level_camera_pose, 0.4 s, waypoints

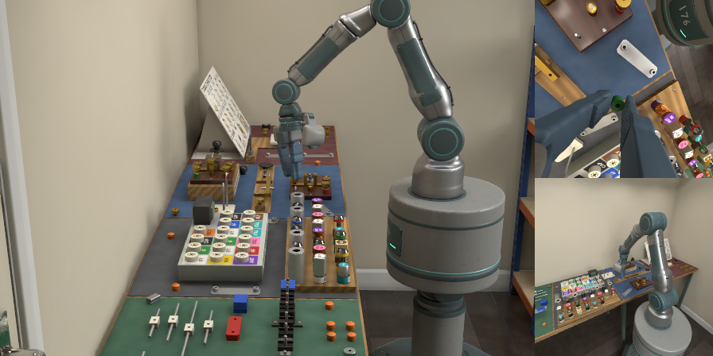R 79 747 2243, 11 98 -17, 61 -20 -77, 19. Base. Camera 1626, 0 32 95, 100 1 0
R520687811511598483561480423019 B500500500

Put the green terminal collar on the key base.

R521697837511598485561481423013
